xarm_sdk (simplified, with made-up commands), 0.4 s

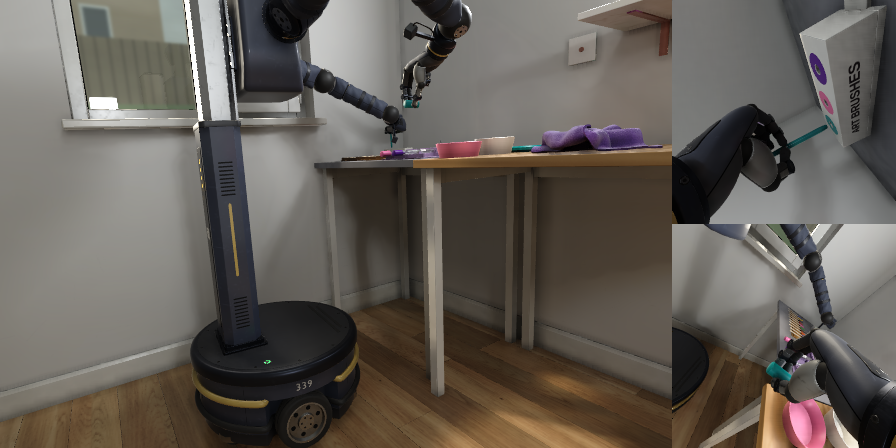R 357 -290 939, 2 32 -95, 6 94 32, 14, tips 16 31 125, 24 61 125, 7 59 126, -10 43 56, -22 42 51. L 749 412 899, 6 97 -24, -100 6 2, 0, tips 18 -36 106, 19 -53 108, 7 -44 68, -10 -41 60, -21 -40 54. Base. Camera -304 -1181 807, 41 89 -17, 90 -43 -6
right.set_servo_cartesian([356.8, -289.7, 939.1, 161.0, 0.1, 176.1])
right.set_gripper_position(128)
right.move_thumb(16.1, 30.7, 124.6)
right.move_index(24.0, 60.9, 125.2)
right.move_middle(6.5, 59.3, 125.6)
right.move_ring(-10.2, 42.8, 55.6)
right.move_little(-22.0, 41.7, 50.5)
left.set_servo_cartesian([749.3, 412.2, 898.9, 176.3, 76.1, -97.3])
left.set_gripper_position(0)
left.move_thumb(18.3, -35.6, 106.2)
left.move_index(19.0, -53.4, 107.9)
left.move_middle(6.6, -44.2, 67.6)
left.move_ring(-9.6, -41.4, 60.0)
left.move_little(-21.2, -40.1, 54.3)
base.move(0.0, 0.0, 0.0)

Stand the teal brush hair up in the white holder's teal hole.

right.set_servo_cartesian([356.8, -289.8, 939.1, 161.0, 0.1, 176.1])
right.set_gripper_position(0)
right.move_thumb(16.8, 43.9, 120.5)
right.move_index(23.0, 53.9, 123.4)
right.move_middle(6.1, 52.8, 122.8)
right.move_ring(-10.4, 43.0, 55.2)
right.move_little(-21.3, 40.8, 51.1)
left.set_servo_cartesian([750.0, 411.9, 884.6, 172.5, 76.7, -101.0])
left.set_gripper_position(4)
left.move_thumb(18.5, -37.8, 105.2)
left.move_index(19.8, -49.7, 105.2)
left.move_middle(6.6, -44.4, 67.0)
left.move_ring(-9.7, -41.4, 60.1)
left.move_little(-20.9, -40.1, 54.4)
